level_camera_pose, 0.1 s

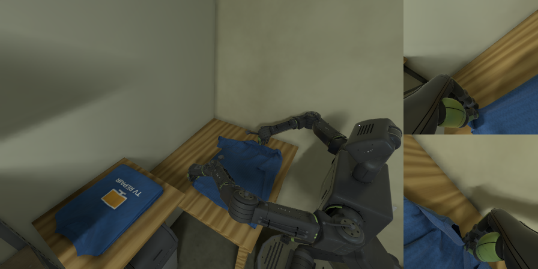R 391 885 1050, 7 99 11, 30 -12 95, 0, tips 14 45 124, 23 51 126, 4 46 124, -12 47 122, -28 49 109. L -59 873 745, -17 98 11, 81 20 -55, 0, tips 15 -39 125, 21 -52 126, 2 -49 126, -13 -47 121, -28 -49 109. Base. Camera 1745, -1 60 80, 100 2 0
R598721512507599511530488595000t500500500i500500500m500500500r500500500l500500500 L485718436483598511581520445000t500500500i500500500m500500500r500500500l500500500 B500500500

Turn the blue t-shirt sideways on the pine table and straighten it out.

R598720513508599512530487594000t504528486i496481491m500495497 Lt504467483i499520491m503509495l500499500
